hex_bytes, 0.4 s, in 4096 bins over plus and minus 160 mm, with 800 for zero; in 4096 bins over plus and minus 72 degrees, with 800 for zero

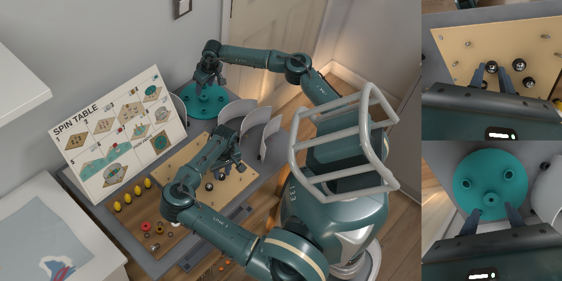R 0 1206 1171, -13 98 12, -68 0 -73, 56. L 63 1244 804, 0 100 0, -89 0 -45, 31. Base. Camera 1282, 2 80 60, 100 -2 0

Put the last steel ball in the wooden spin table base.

8008008008008008007CA844893721800800800B8E800800800
